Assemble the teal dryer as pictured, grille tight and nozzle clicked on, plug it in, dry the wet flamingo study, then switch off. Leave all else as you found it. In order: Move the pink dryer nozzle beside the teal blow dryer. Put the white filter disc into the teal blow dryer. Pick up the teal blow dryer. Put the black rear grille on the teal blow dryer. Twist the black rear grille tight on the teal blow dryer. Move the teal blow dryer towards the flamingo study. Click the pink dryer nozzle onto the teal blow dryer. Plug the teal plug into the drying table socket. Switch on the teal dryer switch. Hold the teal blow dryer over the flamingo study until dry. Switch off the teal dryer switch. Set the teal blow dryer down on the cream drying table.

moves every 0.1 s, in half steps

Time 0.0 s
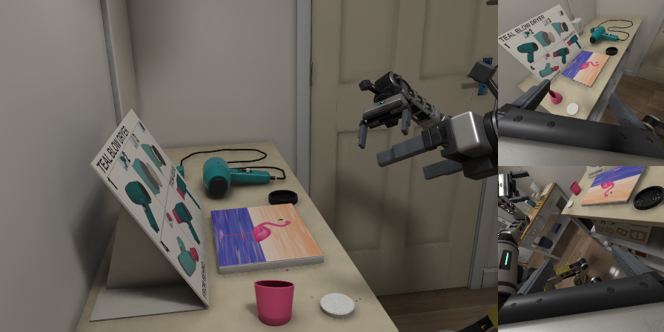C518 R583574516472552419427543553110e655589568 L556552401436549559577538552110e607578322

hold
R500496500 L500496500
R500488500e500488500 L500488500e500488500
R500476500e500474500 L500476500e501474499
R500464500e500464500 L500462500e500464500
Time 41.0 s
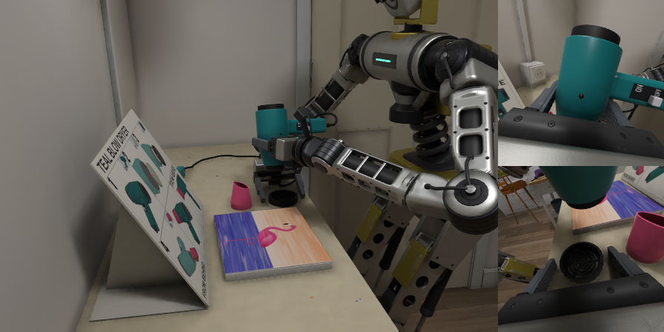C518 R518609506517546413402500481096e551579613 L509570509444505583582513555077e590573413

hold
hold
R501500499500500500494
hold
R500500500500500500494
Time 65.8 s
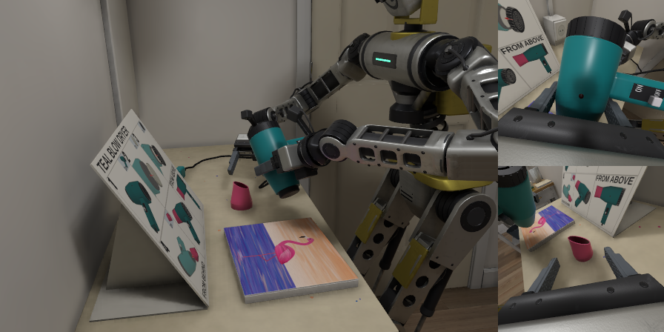C518 R495594516474546415405503530084e547566624 L510578478446547570581507558077e597547396

hold
R500500500500500500500
hold
hold
R500500500
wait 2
R495518482
R490538464
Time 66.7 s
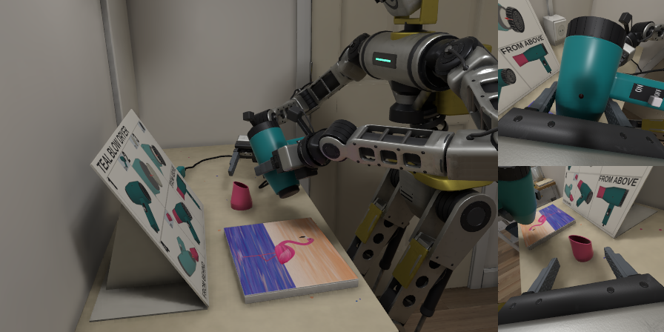C518 R495596514474545415404501529084e547568622 L510578478446547570581507558077e597547397

R487544455500498500500
R487540458
R489532465
R492526473
R493522475
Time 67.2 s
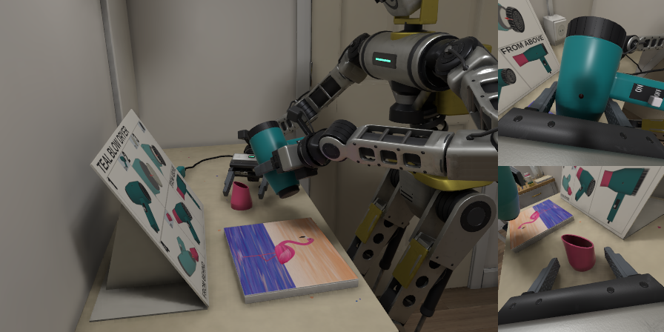C518 R491605504475545414404501528084e544574612 L510578478446547570581507558077e597547396

R495520476
R495512485
hold
hold
hold
hold
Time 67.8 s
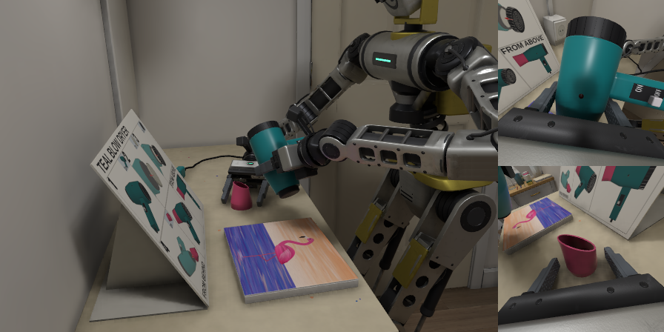C518 R490608501475545414404501528084e543576608 L510578478446547570581507558077e597547396

R500500500501500501460
R500500500501500501460
R500500500500500500460
R500500500500500500460
R500500500499500501490
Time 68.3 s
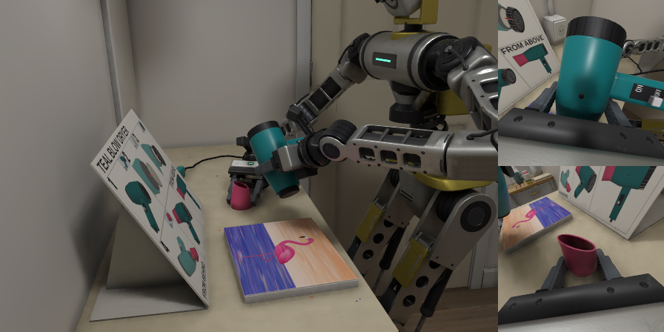C518 R490608501475546415404500528054e543576608 L510578478446547570581507558077e597547396

R500500500499500501490
R501500501500500500490
Re490488505
R500500500e482480508
Re479478508
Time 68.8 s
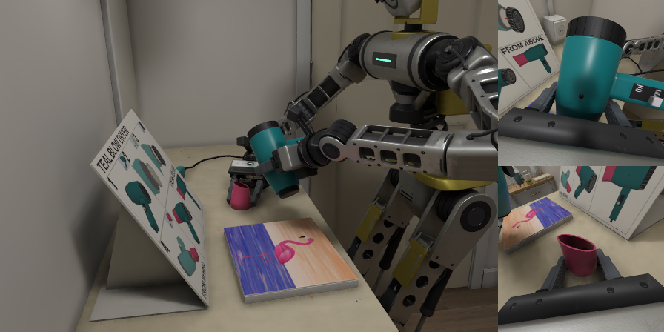C518 R490608501475545415404500528054e541574609 L510578478446547570581507558077e597547397

R502480504
R505450513
R501434520502496510500
R494436524505492524500
R487448523509488538500
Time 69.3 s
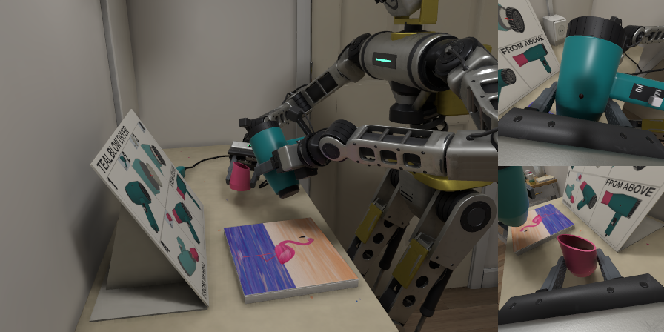C518 R490595505473545415404488525054e540568615 L510578478446547570581507558077e597547396

R481460521511486551500
R478470521512484558500
R477472522512484558500
R478470521512484558500
R477468519512484558500
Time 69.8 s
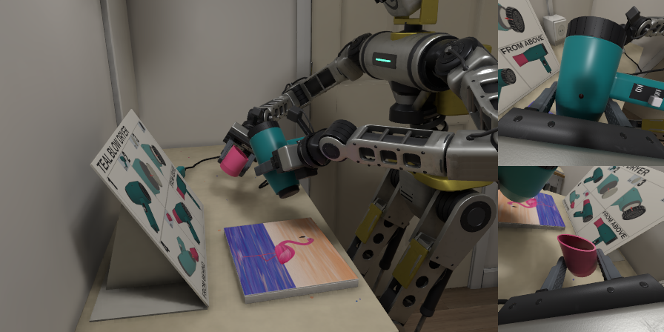C518 R484587511463538415421439507054e539562620 L510578478446547570581507558077e597547396

R478470521512484558500
R477470522512484558500
R478470521512484558500
R478470521514484556500e479436516
R481472521515484557500
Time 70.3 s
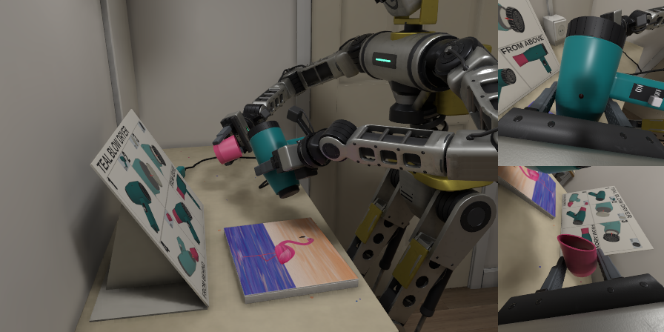C518 R478579516459527413464408489054e536550625 L510578478446547570581507558077e597547396

R483474522514484559500
R487480520512486558500
R490486520512488558500
R495492517514490559500 L493490513509500502500
R498496517512490560500 L480476531517500505500
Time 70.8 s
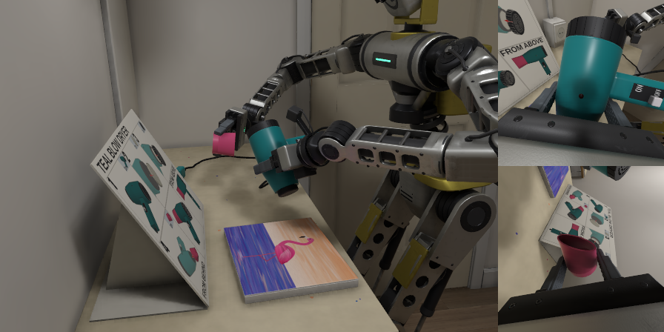C518 R475574521457515411519405475054e534540627 L509577480446544572581506558077e597548397

R501500520511492559500 L467464545527502509500
R504504520511492559500 L457458556533502511500
R506504517511492559500 L454454561536500511500
R506504517511492559500 L454452561536500511500
R506504517511494559500 L456452560536500511500
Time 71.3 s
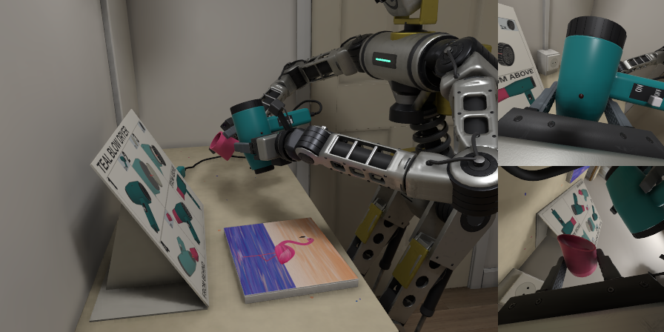C518 R476575526460501408567433470054e538545629 L497566495444515581582496557077e586561405

R506506517511494559500 L456452560536500511500
R508506518511492559500 L456454560536500511500
R508506518512492560500 L454454559536500514500
R506506517511494559500 L456454557536500514500
R508504515510494558500 L456452557536500511500
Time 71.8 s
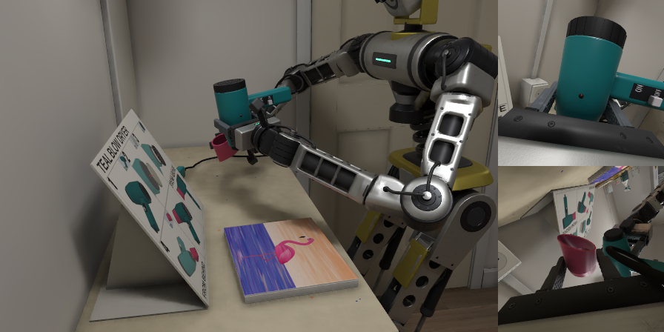C518 R478577531468491406594482470054e540549629 L485553511444482581583487554077e577580427

R507498507508494548500 L457452558536500511500
R503484494507496536500 L459452557536500511500
R496472480505498521500 L461458551533500509500
R494460468502498510500 L466464542527500509500
R496466472 L480476528517500505500
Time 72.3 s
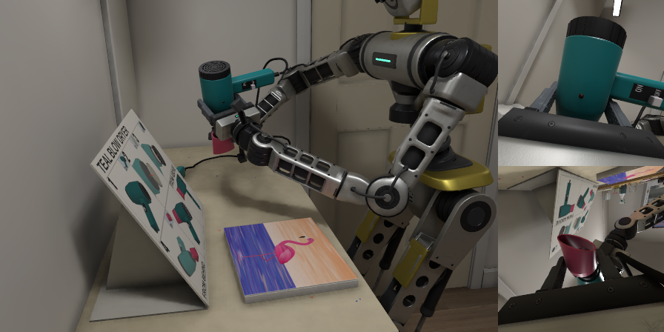C518 R478571527474488404596506473054e538549628 L475543524448454572585481549077e569588459

R498482487 L492488512507500501500
hold
hold
R500500500
L501498501
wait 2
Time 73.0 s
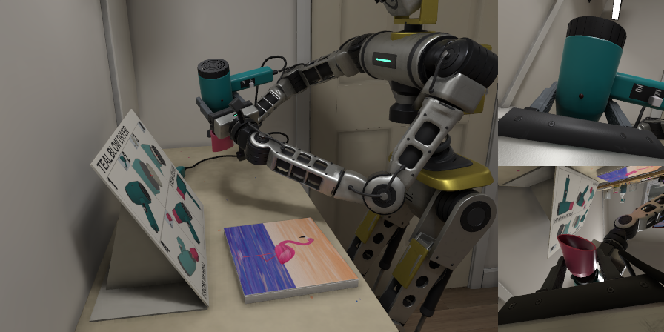C518 R478570526474488404596506473054e538548628 L475542525448454572585480549077e569588462

R500498500
R500484500501500501500
R499472501
R500470500501498501500
R500476497
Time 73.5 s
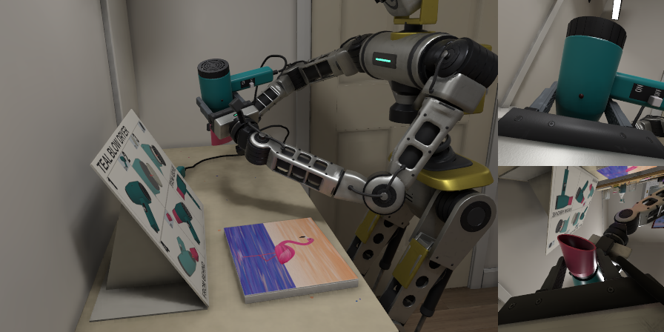C518 R478564526474489404596507474054e538546629 L475542525448454572585480549077e569588462

R500480494
R498482493
R500478492
R500476492
R500472489e493486499
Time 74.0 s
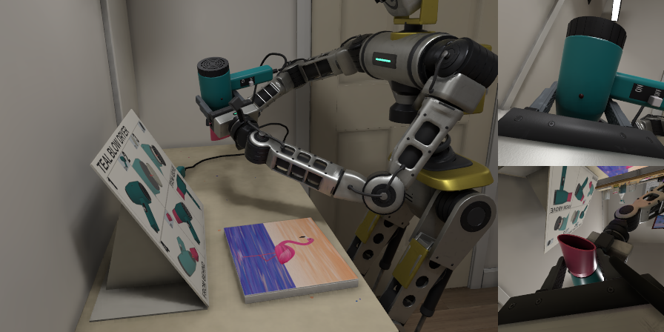C518 R477561525474490404596507473054e537544629 L474541524448453571585480549077e568587462

R500470489e491484498
R500474489e491486498
Re494494497
R501488493
R501496499
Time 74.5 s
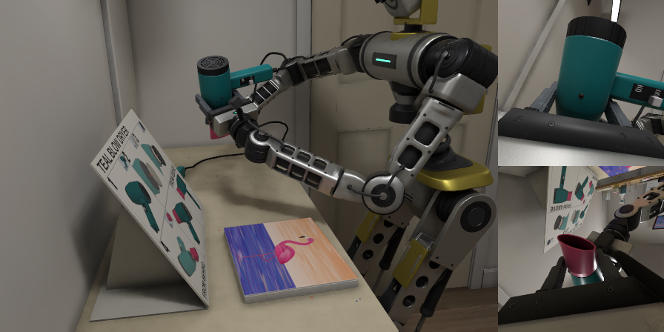C518 R477561525474491404596507473054e537542629 L474541524448453571585481549077e568587462

R501502499
R500504500
R501508501
R500510503
R500508503
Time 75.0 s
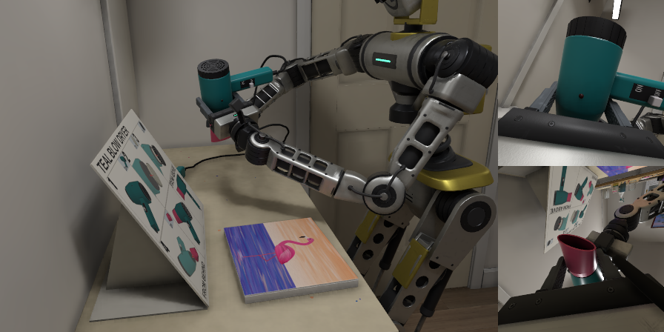C518 R478563526475488404596507474054e537543629 L474543525448454572585480549077e569588462

hold
hold
hold
R500494497
R500486494501500499500
R500480492
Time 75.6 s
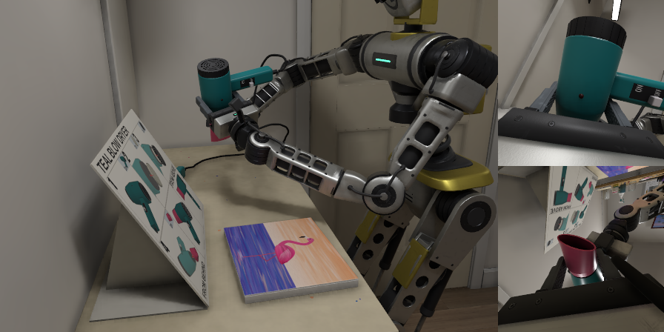C518 R477562525474490404596507474054e537543629 L474542524448453571585480549077e568588462

R500476489
R500472489
R501468487
R501464484
R501462484
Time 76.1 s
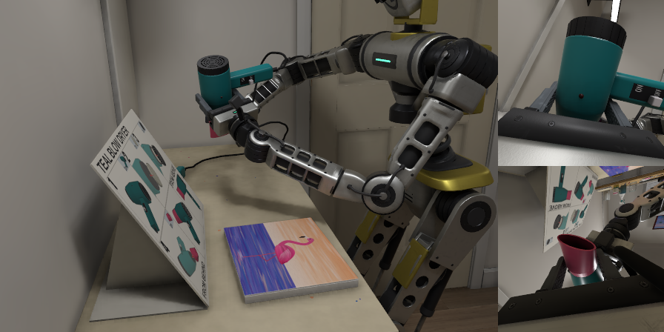C518 R477559524474492404596506473054e536541629 L474540524448452571585480549077e568587462

R501468484
R502474489
R501488493
R503500497
R501508501
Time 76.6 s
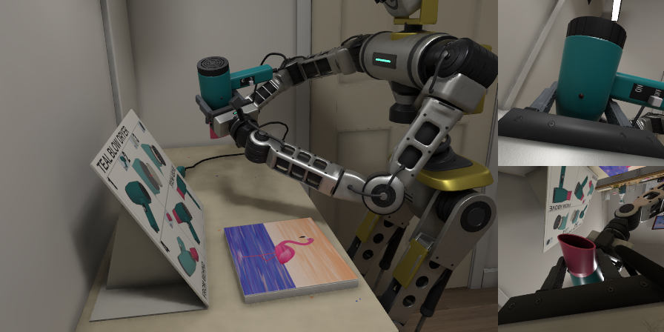C518 R477560525474491404596507473054e536542629 L474541524448453571585480549077e568587462

R503510503
R502512504
R502512504
R500510503
hold
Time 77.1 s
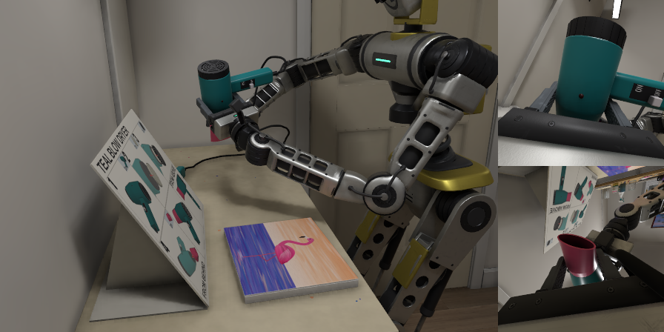C518 R478562525475489404596507474054e537543629 L475543525448454572585480549077e569588462

hold
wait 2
R500500500504500498500
R500494497508502497500
R500488494
R500486494
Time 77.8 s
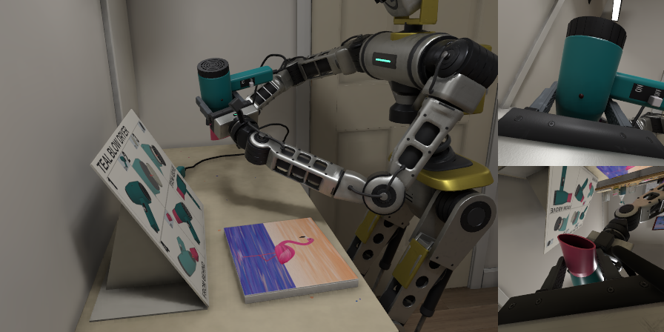C518 R477561525474492404596506473054e537542629 L474542524448453571585480549077e568588462

R500488494
hold
R500498497
R501502499
R501502499
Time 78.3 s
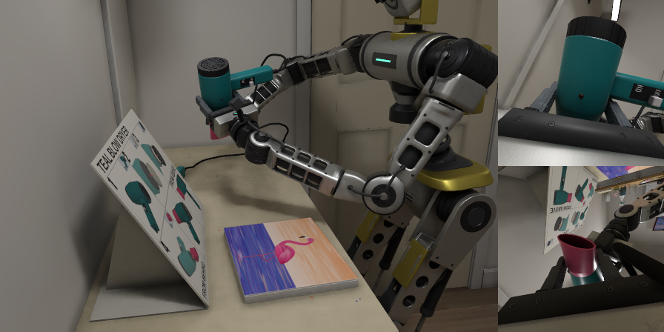C518 R477561525474493404596506473054e537542629 L474542524448453571585480549077e568588462

hold
hold
hold
R500498497500500500526
hold
hold
